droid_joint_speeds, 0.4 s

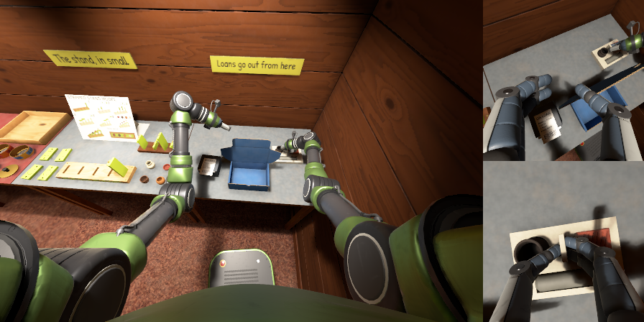R joints 18 36 44 47 -69 59, 745 -343 850, 43 -7 -90, -16 -99 0, 2, tips 0 -10 145, 12 9 147, -12 10 147. L joints -3 35 90 58 -110 68, 692 49 1129, 47 -39 -79, -64 -77 -1, 35, tips 0 27 145, 12 -26 147, -12 -26 147. Torso joints 691. Base. Head -3 56. Camera 108 -5 1685, 56 -3 -83, -6 -100 0

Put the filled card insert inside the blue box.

[0.02, -0.18, 0.53, -0.09, -0.26, 0.25, 1.00, 0.000, 0.000, 0.000, 0.000, 0.000, 0.000, 0.000, 0.000, 0.000, 0.00, 0.00, 0.01, 0.00, 0.00, 0.00, 0.72, 0.000, 0.000, 0.000, 0.000, 0.000, 0.000, 0.000, 0.000, 0.000, 0.000, 0.000, 0.000, 0.000, 0.00, 0.00]
